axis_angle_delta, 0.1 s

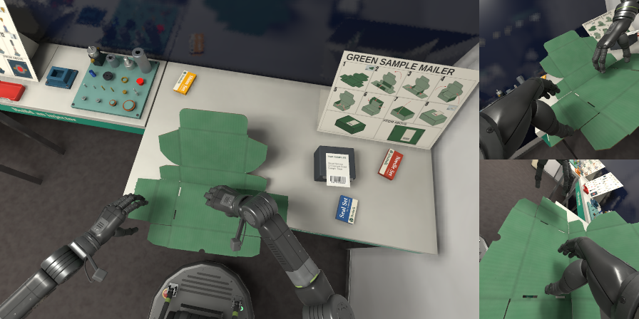R 454 -58 856, 2 1 -100, 26 96 1, 80, tips 15 1 125, 21 95 126, 4 97 125, -13 97 122, -28 100 105. L 381 193 884, 35 -36 -86, -88 19 -44, 82, tips 15 1 125, 21 -95 125, 4 -97 125, -12 -95 122, -28 -100 105. Base. Camera 328 -133 1715, 33 6 -94, 18 -98 0

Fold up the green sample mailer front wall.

right position: 1.2 -0.4 -0.8; rotation: -0.12 0.06 0.99 8.8; gripper: 7.8; thumb: 0.0 -0.1 -0.1; index: 0.0 -0.4 0.0; middle: 0.0 -0.5 0.0; ring: 0.0 -0.4 0.0; little: 0.0 -0.4 0.2
left position: -2.4 -1.1 -0.3; rotation: 0.69 -0.59 -0.41 6.0; gripper: 7.5; thumb: 0.0 -0.3 0.0; index: 0.0 0.5 0.0; middle: 0.0 0.5 0.0; ring: 0.0 0.5 0.0; little: 0.0 0.5 0.2
base: 0.0 0.0 0.0
